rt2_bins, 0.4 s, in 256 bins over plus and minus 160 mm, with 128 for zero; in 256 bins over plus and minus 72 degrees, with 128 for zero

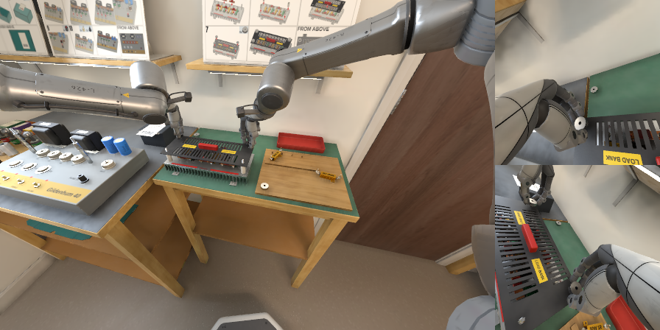R 632 -54 100, -1 1 -100, 95 31 -1, 21, tips 16 32 134, 26 70 136, 6 70 135, -11 47 60. L 717 209 102, 0 1 -100, -98 -20 0, 22, tips 16 -33 134, 26 -71 135, 7 -70 136, -10 -46 60. Base. Head -5 41. Camera 141 -7 421, 75 -6 -65, -8 -100 0

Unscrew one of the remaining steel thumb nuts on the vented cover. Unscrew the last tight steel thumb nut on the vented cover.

0 128 129 128 128 128 55 187 128 126 128 128 131 128 128 131 128 128 128 128 128 130 128 128 128 59 189 128 130 128 128 126 128 128 125 128 128 128 128 128 128 128 128 128
